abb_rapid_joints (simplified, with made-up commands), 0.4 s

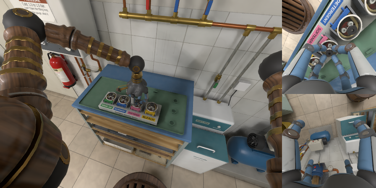R joints 1 96 83 95 -96 -96 -130, 516 -706 259, 0 0 -100, 84 54 0, 195, tips 0 -110 179, 109 0 179, 0 109 179, -109 0 179. L joints 48 107 -111 123 -87 64 156, 565 200 94, 0 0 -100, 9 100 0, 32, tips 0 26 179, 25 0 178, 0 -26 178, -26 0 178. Torso joints 347. Base. Camera 112 24 709, 63 21 -75, 32 -95 0
T_ROB_R: MoveAbsJ [1.5,95.6,83.0,95.4,-96.1,-96.4,-130.3], v10, fine, tool0;
T_ROB_R: g_MoveTo 195.4;
T_ROB_R: Set_thumb [0.0,-109.6,178.9];
T_ROB_R: Set_index [109.4,0.0,179.0];
T_ROB_R: Set_middle [0.0,109.4,179.0];
T_ROB_R: Set_ring [-109.4,0.0,179.0];
T_ROB_L: MoveAbsJ [48.1,106.6,-110.8,122.7,-86.6,63.8,155.6], v10, fine, tool0;
T_ROB_L: g_MoveTo 32.1;
T_ROB_L: Set_thumb [0.0,26.1,178.6];
T_ROB_L: Set_index [25.3,0.1,178.5];
T_ROB_L: Set_middle [0.0,-25.6,178.4];
T_ROB_L: Set_ring [-25.9,0.1,178.3];
Set_torso [347.3];
Set_base [0.0,0.0,0.0];

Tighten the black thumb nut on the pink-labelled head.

T_ROB_R: MoveAbsJ [1.5,95.7,83.0,95.4,-96.2,-96.4,-130.3], v10, fine, tool0;
T_ROB_L: MoveAbsJ [48.1,106.7,-110.7,122.7,-86.4,64.0,158.9], v10, fine, tool0;
T_ROB_L: g_MoveTo 31.9;
T_ROB_L: Set_thumb [0.0,26.2,178.6];
T_ROB_L: Set_index [25.6,0.1,178.6];
T_ROB_L: Set_middle [0.1,-25.7,178.4];
T_ROB_L: Set_ring [-26.0,0.1,178.2];
Set_base [0.1,0.0,0.0];
